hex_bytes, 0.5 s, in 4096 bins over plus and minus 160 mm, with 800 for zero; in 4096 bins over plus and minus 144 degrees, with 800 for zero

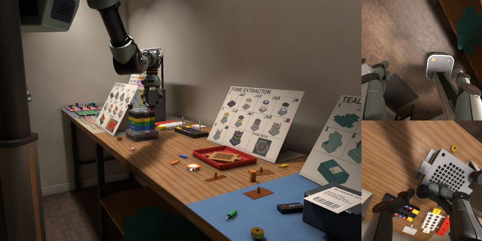R -141 173 1400, 0 100 0, -90 0 44, 27, tips 0 -23 146, 12 22 146, -12 21 147. L -758 129 1278, 0 100 0, 99 0 -14, 126, tips 0 75 145, 12 -74 147, -12 -74 147. Base. Camera 350, 0 18 98, 100 0 0

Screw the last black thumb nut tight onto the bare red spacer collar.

7EB81880180280249BCA0800800800800800800800800800800800800800800800000800800800800800800800800800800800800
